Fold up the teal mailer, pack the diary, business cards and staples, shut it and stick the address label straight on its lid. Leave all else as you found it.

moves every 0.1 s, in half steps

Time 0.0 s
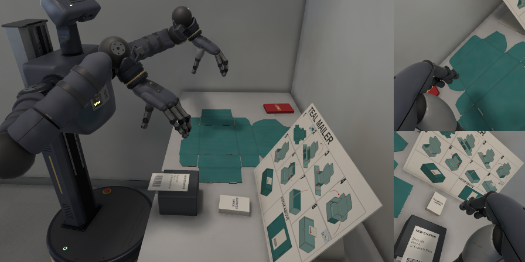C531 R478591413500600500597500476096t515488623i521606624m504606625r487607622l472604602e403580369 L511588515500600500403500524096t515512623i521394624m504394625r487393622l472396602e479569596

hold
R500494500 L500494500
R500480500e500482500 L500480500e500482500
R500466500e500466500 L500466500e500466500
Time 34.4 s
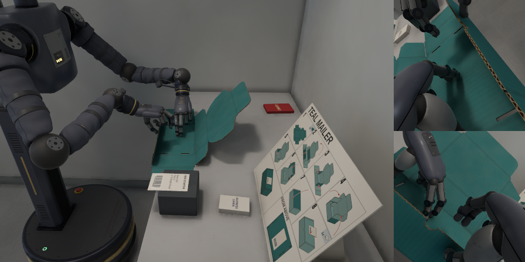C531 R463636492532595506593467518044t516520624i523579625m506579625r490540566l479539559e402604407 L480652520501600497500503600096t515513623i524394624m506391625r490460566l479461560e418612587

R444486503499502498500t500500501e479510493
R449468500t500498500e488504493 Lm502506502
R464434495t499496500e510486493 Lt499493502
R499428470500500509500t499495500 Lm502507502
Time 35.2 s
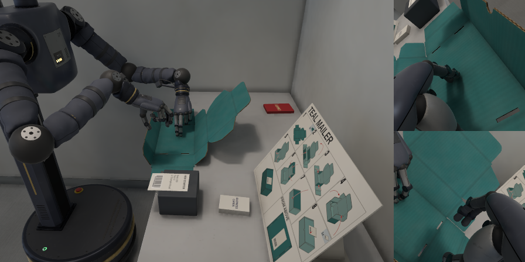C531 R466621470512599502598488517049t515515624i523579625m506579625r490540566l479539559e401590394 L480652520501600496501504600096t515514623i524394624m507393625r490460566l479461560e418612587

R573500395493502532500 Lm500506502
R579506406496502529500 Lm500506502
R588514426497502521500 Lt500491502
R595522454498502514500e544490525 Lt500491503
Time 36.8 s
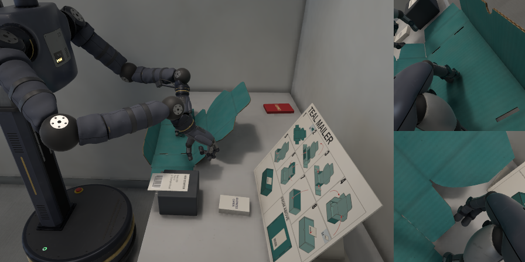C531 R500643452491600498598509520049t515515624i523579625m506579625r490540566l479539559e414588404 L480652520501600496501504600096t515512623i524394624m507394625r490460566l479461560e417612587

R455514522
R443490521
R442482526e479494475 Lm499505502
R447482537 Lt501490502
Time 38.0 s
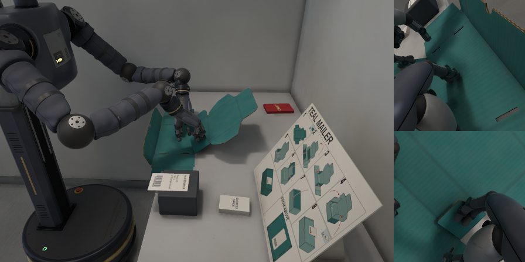C531 R491642481491600498598509520049t515515624i524578625m506579625r490540566l479539559e419594415 L480652520501600496502504600096t515513623i524394624m506394625r490460566l479461560e418612587

R525512510
R486492485i500502500 Lm499506501
R460480464e473488449
R458480449i500502500 Lm498506501
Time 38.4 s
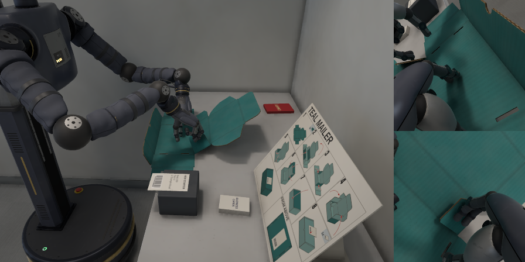C531 R487639477492600498598508520049t515515624i524579625m506579625r490540566l479539559e417593412 L480652520501600496502504600096t515512623i524394624m506394625r490460566l479461560e418612587

R469486446
R483494451
R488478461i500499500
R486446476i500499500
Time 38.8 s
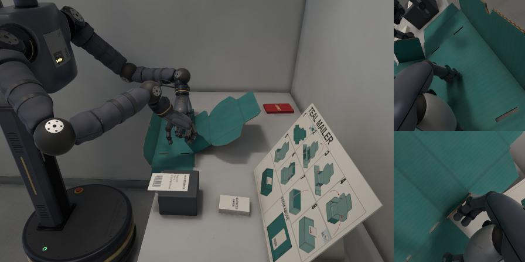C531 R482634467492600498598508520050t515515624i524580625m506579625r490540566l479539559e411590402 L480652520501600496502504600096t515512623i524394624m506394625r490460566l479461560e418612587

R468436484501496497500 Lt502490503
R437452484505490493500 Lm499505502
R412484479510484488500
R400518478513480485500e395480427
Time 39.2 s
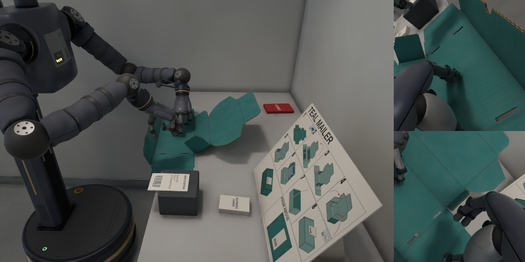C531 R467626464500600503596499529049t515515624i524579625m506579625r490540566l479539559e401585391 L480652520501600496502504600096t515512623i524394624m506393625r490460566l479461560e418612587

R414548484510484488500 Lm499506502
R446574495
R482586500503498501500
R507584501 Lt502491502
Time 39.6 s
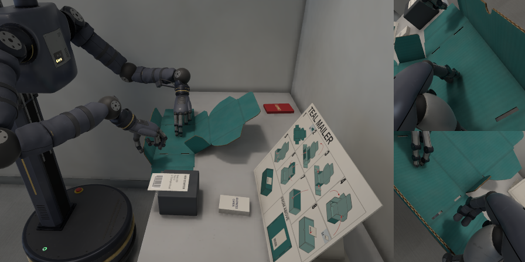C531 R457639462503600507594495534050t515514624i524579625m506579625r490540566l479539559e386586385 L480652520501600496502504600096t515512623i524394624m506393625r490460566l479461560e418612587

R530558501
R553520503503498501500
R565492510505496502500
R565484524508496503500
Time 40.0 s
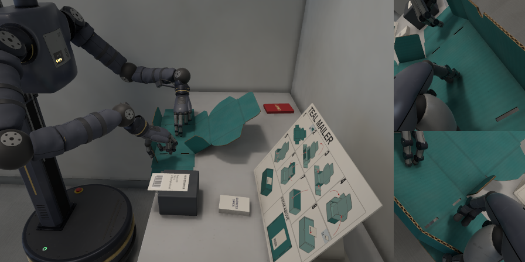C531 R467645464502600510593495535051t515513624i524579625m506579625r490540566l479539559e391590389 L480652520501600496502504600096t515513623i524394624m506394625r490460566l479461560e418612587

R555482540508496503500
R538484555509496505500e546508531 Lt502490503
R517488563511492504500e538506528
R498492563513488505500
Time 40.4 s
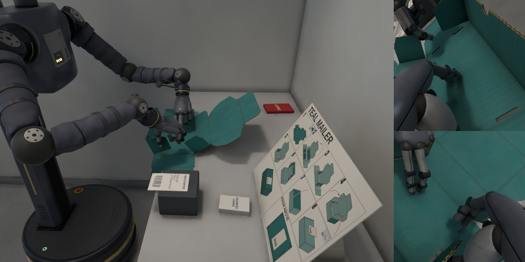C531 R473641474499599516592494539051t514513624i524579625m506579625r490540566l479539559e400592395 L480652520501600496502504600096t515513623i524394624m506394625r490460566l479461560e418612587

R481500561514484506500t501502500 Lm500505501
R469510555515484508500t502503500
R465518546513484509500
R466522535512486507500
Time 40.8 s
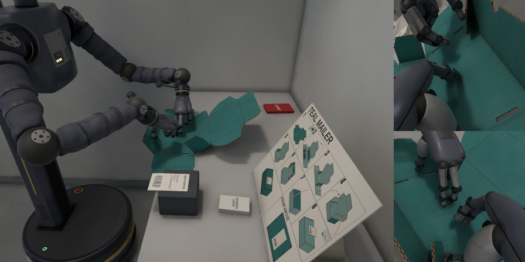C531 R466643488491596526586495550048t514516624i524579625m506579625r490540566l479539559e402594398 L480652520501600496502504600096t515512623i524394624m507394625r490460566l479461560e418612587

R479498517
R502454499500500500500t502500500
R509426491488508499500t502499500 Lm499505502
R496428493477516502500t501498500
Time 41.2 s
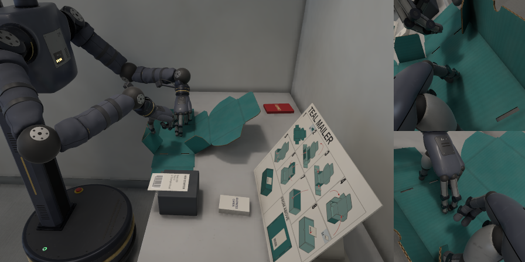C531 R464633488491597523588497548048t516516624i524579625m506579625r490540566l479539559e403592397 L480652520501600496502504600096t515512623i524394624m507394625r490460566l479461560e418612587

R470454499466524503500
R446486504453530505500t499498500
R450504507460526504500t499499500
R478504504479512502500
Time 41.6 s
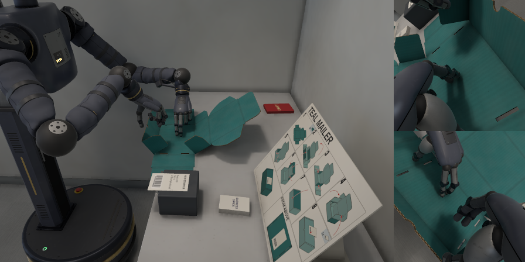C531 R454629487491600498595509531050t516514624i524579625m506579625r490540566l479539559e411592404 L480651520501600496502504600096t515512623i524394624m506393626r490460566l479461560e418612587

hold
Lm499506501
hold
hold
hold
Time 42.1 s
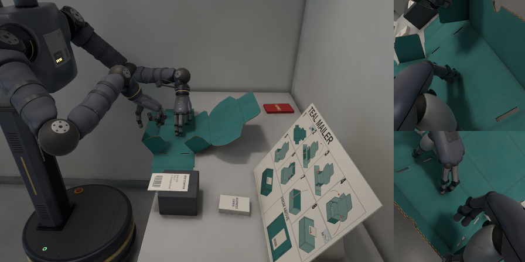C531 R454629487491599497595510530050t515514624i524579625m506579625r490540566l479539559e412592405 L480652520501600496502504600096t515512623i524394624m506394625r490460566l479461560e418612587

R503504501
hold
Lt501491502
R504502500
hold
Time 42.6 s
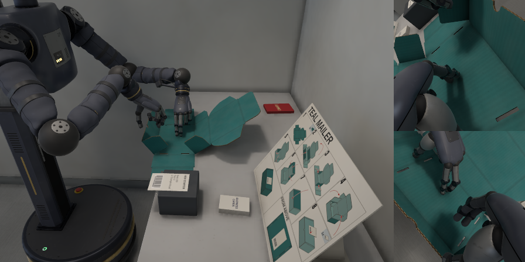C531 R454629487491599497595510530050t515514624i524579625m506579625r490540566l479539559e412592405 L480652520501600496502504600096t515513623i524394624m506394625r490460566l479461560e418612587

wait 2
Lt501491502
hold
Lt501492502
hold
R501518502500502504500t500492500i500508500m500507500
R496550502496502511500e499510507 Lm498505502
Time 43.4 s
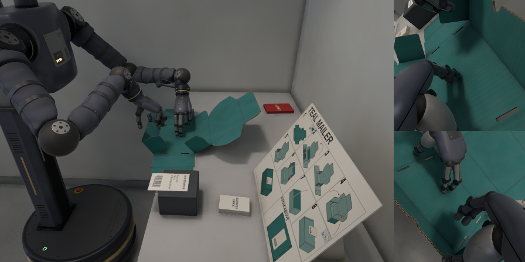C531 R454632487488599496595512530057t515511624i524583625m506583625r490540566l479539559e412593405 L480652520501600496502504600096t515513622i524394624m506394625r490460566l479461560e418612587

R503568501494500516500m500506500 Lt501493502
R524562499494500516500
R542546500495500513500
R554528501498500510500 Lm499505501
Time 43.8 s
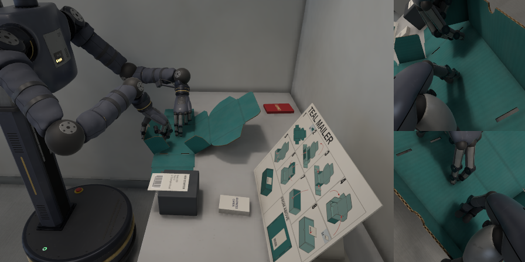C531 R458643487478597492593524529066t516505624i524587625m506587625r490540566l479539559e413595409 L480652520501600496502504600096t515513622i524394624m506394626r490460566l479461560e418612587

R552520501498500505500t499501500
R539526499497500504500t499503500 Lt502494501
R521534498499500503500
R509538500500500504500
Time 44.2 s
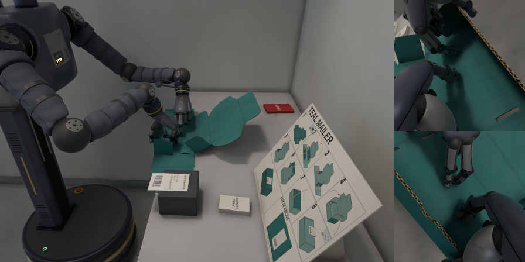C531 R465648487475596492592526529067t515504624i524586625m506587625r490540566l479539559e416596413 L480652520501600497502503600096t515513622i524394624m506393625r490460566l479461560e418612587

R504534500t499503500 L497512504t501495501
Rt500506501 L499486503m500506502
R501528497 L503472501t502497501
Rt499507501m500502501 L507478501t500502500m501499500
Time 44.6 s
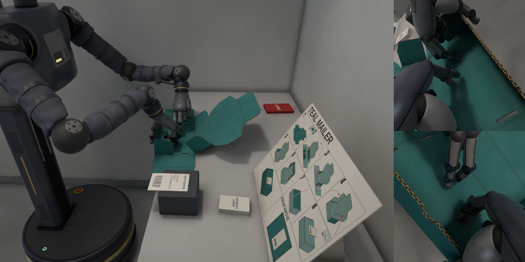C531 R465649488477597493593524529067t515502624i523584625m506585625r490540566l479539559e415596413 L479648521501600497501503600096t516508623i524394624m505399627r490460566l479461560e418612588

Rt499509501i501504501 Lt500504500m501496499
Rt499510501m500503501 Lm501495498
Ri501505501 Lt500502500
Rt500510501m501504501
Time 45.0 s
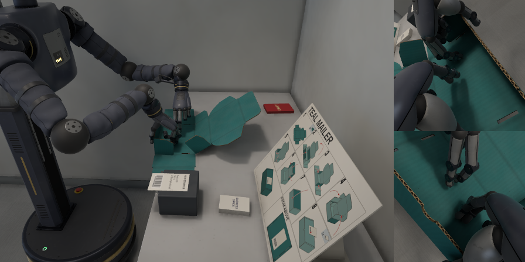C531 R465649488477597493593524529066t515504624i523584625m506585625r490540566l479539559e415596413 L479647521500600497501503600096t516513623i524394624m506394625r490460566l479461560e418611588

Rt500511501i501506501
Ri501506500 L507506501
Rt500511501i502507500 L509506500
hold
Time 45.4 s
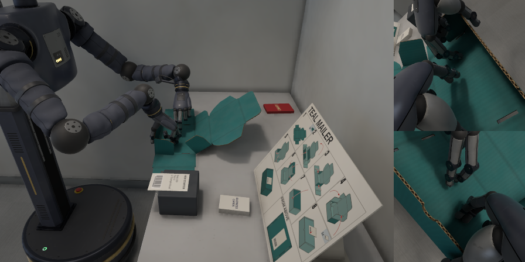C531 R465649488478597493593523529064t515507624i523585626m506587625r490540566l479539559e415596413 L480647521500600497501503600096t515513623i524394624m506393625r490460566l479461560e418611588

Rm500504501
Ri502507500
L504502500t500496501i500505501m500504500
Rt499507500m500503500 L504472500t500487501i500514501m500512500
L505434502t499486502i500514501m500513501
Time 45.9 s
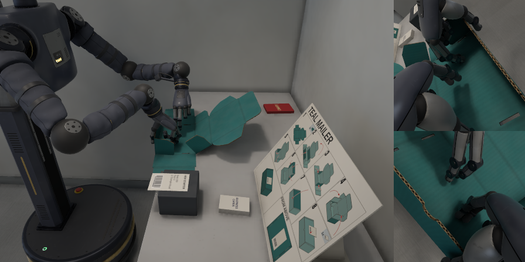C531 R465649488478597493593523529063t515509624i523586626m506587625r490540566l479539559e415596413 L479642521500600497501503600088t515506624i524404626m506401625r490460566l479461560e419611588

L501418511501486502500t499488501i500512500m500513501
Rt499506500i502507499 L493426521499466503500t500494499i500511500m500512500
Rt499505501 L484450532497450504500t500497498i500511500m500512500
Ri502508500 L482474540497440504500t500493499i500504500m500506500e446526540
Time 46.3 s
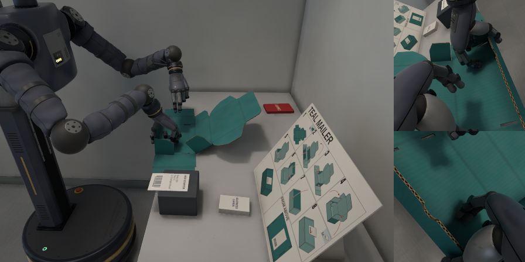C531 R465649488478597493593523529064t515508624i523586625m506588625r490540566l479539559e415597413 L476628526501600496473504596063t515495624i524418626m506417626r490460566l479461560e417610595

Rt499504501i502508500m500502501 L480486541496434502500t500490500i500504500m500505500
L480490541497434504500t500493500i500504500m500504499r500500499
L480492541497434504500t500499500i500502500m500502500
L480492541497434504500t500495500i500503500m500503500
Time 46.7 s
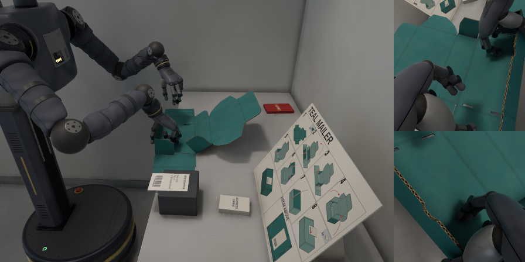C531 R465649488478597493593523529065t515506625i523586625m506588625r490540566l479539559e415596413 L470625535502600494430506571052t515488624i524421626m506420625r490460566l479461560e404615602

L476496543497434504500t501482498i499508499m500509499r500499498l500499498e446526504
Rt499507500m500501501 L474504542497436504500t500499500i500501500m500501500r500499500l501500500
L471536527497454504500t500504500i500497500m500497500r500500501l500500501
Ri503509500 L471572514499476503500
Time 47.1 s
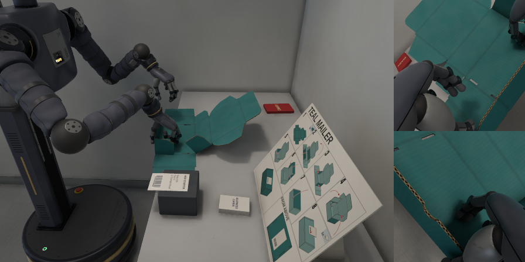C531 R465649488478597493593523529064t515508624i523586625m506587625r490540566l479539559e415596413 L463629542504600492408506538047t515484624i523422625m506422625r490460566l479461560e391621603

Rm500501502 L485588505501490502500
L505586502
Rt499505500 L532564498499502503500
Rm500501501 L555540493496504502500
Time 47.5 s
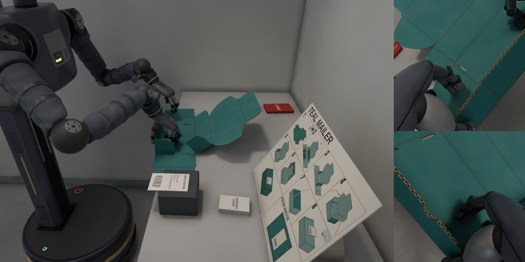C531 R465649488478597493593523529064t515508624i524587626m506587626r490540566l479539559e415596413 L466644542503600492407506537050t515486624i523421625m506420625r490460566l478461560e382623602

Rt499504500 L565518484495502503500
L566508475493502504500
Ri502509499 L558502459493504504500t500498500
L544502445493506504500
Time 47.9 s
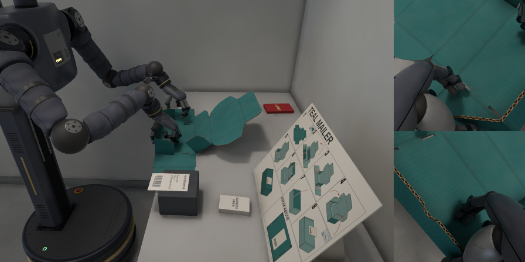C531 R466649488478597493593523529064t515508624i524586625m506587625r490540566l479539559e415596413 L477645535500599487408505539052t514488624i523421625m506420625r490460566l478461560e392623596

Rt499503501 L526502439489508505500t500497500
L508502434486514507500t501496500
L489502436484516508500
L475504443484516508500t503496500
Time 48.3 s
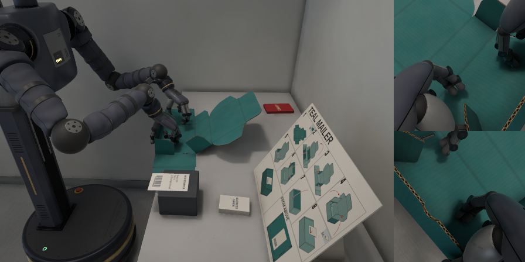C531 R466649488478597493593523529066t515505625i524586625m506587625r490540566l479539559e415596413 L477644521494597477412505548050t513486624i523421625m506420625r490460566l478461560e398624589

Ri502510500 L467506456486516507500
Rt500506500 L465504468488514508500t503498500
L485478487495506504500t503500500
Rt500504500i500503500m500499500 L513444505503498501500
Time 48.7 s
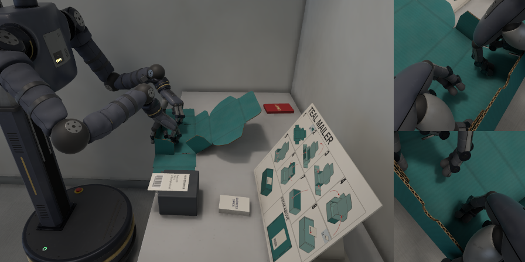C531 R466649488478597493593523529065t515507624i524586626m506587626r490540566l479539559e415596413 L471641516489595472416506554046t515482624i523421625m506420625r490460566l478461560e397624588

Rt500506501i500498500m500497500r500500498l500500499 L532428524508490498500t503503500
Ri500497500r500500497l501500497 L542434546513486498500t501503500
Rt500504500i500498500m500498500 L552454570518482500500
Rt500504500i500499500r500500497l501501497 L560474591523476502500t499502500
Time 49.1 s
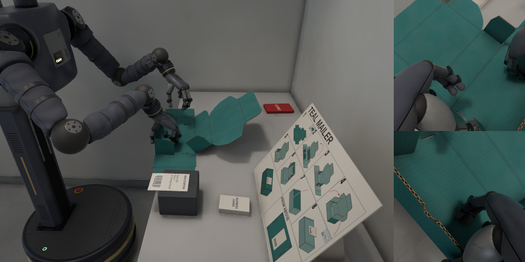C531 R466649488478597493593523529065t515505624i523586625m506584625r490540563l479539557e415597413 L480628528492598482410501544049t517485624i523421625m506420625r490460566l478461560e406619591

Rt500503500m500501500r500501498 L563486601526474503500t498501500
Rt500502500 L563488603526474503500
Ri500500501m500502500r500501500l500500501 L569492591523478502500
Rr500500501 L578502573521482501500
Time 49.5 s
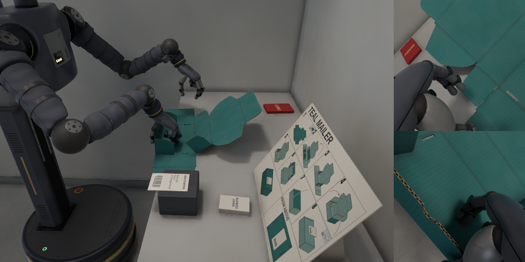C531 R466649488478597493593523529066t515504624i523585625m506584625r490541562l479540556e415597413 L494625550492600498404493526050t515486624i523421625m506420625r490460566l478461560e413612596

Rt500502501i500501501 L581522543514488502500
R495526494r500500501l500500501 L578544513
Rr500500501 L556566497
Rr500500501l500499501 L527578491
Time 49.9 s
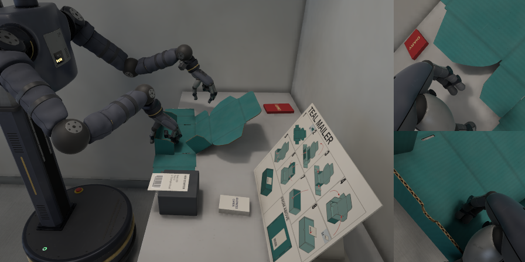C531 R466649488478597494593523529068t516502624i523585625m506585625r490541563l478540557e415597413 L506633554491600502403491522050t515486624i523421625m506420625r490460566l478461560e420608593

Rt500506500 L503578488
Rt500508500i500499500m500500501l501500500 L488568484
Rr500500498l501501499 L473538482
Rt499504500l500501498 L457504481
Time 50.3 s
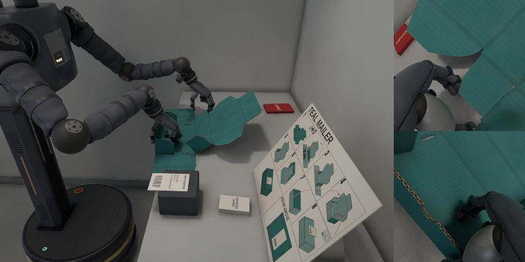C531 R466649488478597493593523529065t516505624i523585625m506585625r490540563l479540557e415597413 L502646550492600502403492523050t515486624i523421625m506420625r490460566l478461560e415613591

Rt499503501i500500501m500501500l500500499 L448482481
Rt499502501 L447474479
Ri500501501r500500501 L453472467i501501500
Rm500501500l500500501 L462474454i501501500
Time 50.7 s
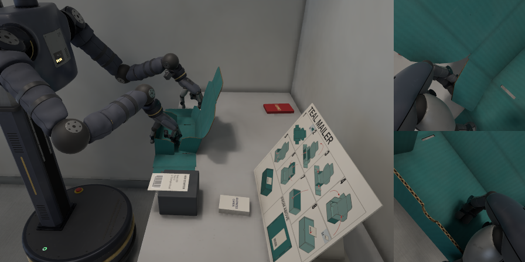C531 R466649488478597493593523529067t515503624i523585625m506585625r490540562l479540556e415597413 L492640546492600502403492522050t515486624i523420625m506420625r490460566l478461560e410616593

Rt500503500 L475484443
Rr500500501 L488490435
Rr500500501l501500501 L504500431i501501500
Rm500501500r500500501 L520510432
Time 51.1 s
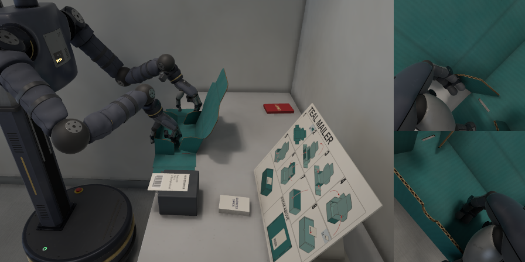C531 R466649488478597494593523529067t516503624i523585625m506585625r490540564l479540557e415597413 L489638531492600502403491522050t515486624i524422625m506420625r490460566l478461560e412617586

L532518442
Rr500500501 L540524454e526486467
Rl500500501 L540530467e529480486
L537528475i500499500e524484490
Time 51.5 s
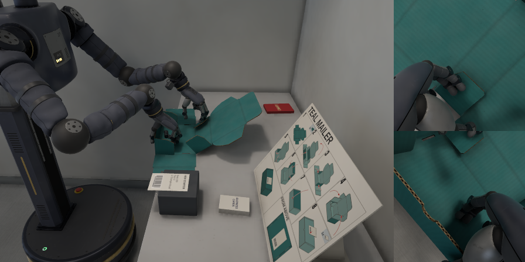C531 R466649488478597494593523529067t516503624i523585625m506586625r490540565l479540558e415596413 L496643522491600502403491523049t515486624i524422625m506421625r490460566l478461560e418614578

L514496493i500498500e513490498
L489452505
L477426516499502498500i500498500
L473424518498508501500
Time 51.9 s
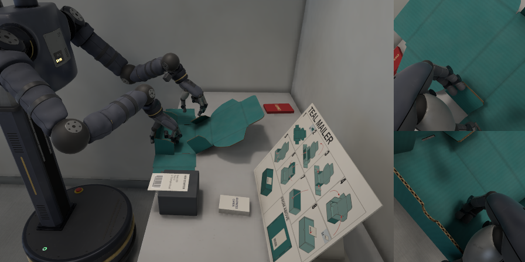C531 R466649488478597494593523529067t516503624i523585625m506586625r490540565l479540559e415596413 L494634523493600502403492523050t515486624i524421625m506420625r490460566l478461560e420612580

L483442520495526503500
L499464521489548501500i500501500
L509480522487560502500i500501500
L515490522486564503500
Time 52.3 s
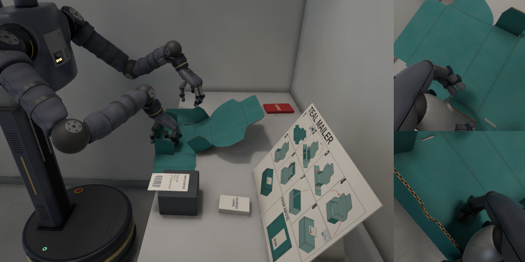C531 R466649488478597493593523529067t516503624i523585625m506586625r490540565l479540559e415596413 L492623528492600497418495557050t515486624i524421625m506420625r490460566l478461560e421609588

L516494519485564501500
L518496518485564501500
L519496520485564501500
L518498518485562501500
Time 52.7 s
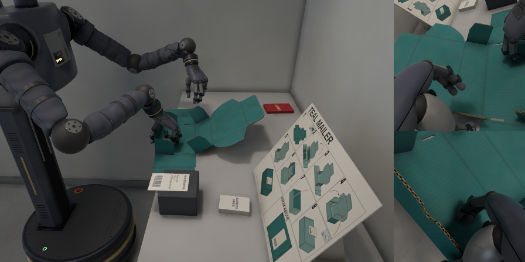C531 R466649488478597494593523529067t516503624i523585625m506586625r490540565l479540559e415596413 L495622531489599492449502586050t515486624i524421625m506420625r490460566l478461560e425603592

L517498516487562500500
L517498516487564500500
L518498518487564500500
L517498516487562500500
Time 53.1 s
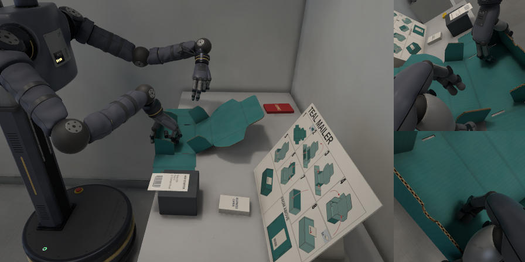C531 R466649488478597494593523529067t516503624i523585625m506586625r490540565l479540559e415596413 L498621536484598487500513599050t515486624i524421625m506420625r490460566l478461560e434593587

L512500512491542500500
hold
hold
L504504500
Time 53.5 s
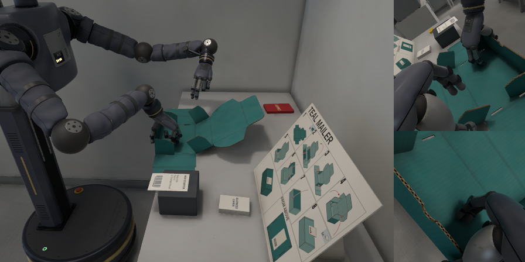C531 R466649488478597494593523529067t516503624i523585625m506586625r490540565l479540559e415596413 L498620537482597486513516598050t515486624i524421625m506420625r490460566l478461560e439587583

L504504500501500502500
L504512494503498501500t500493500i500507500m500506500
L500532482509492500500t500488500i500512500m500512500
L497548475513488500500t500495500i500505500m500506500
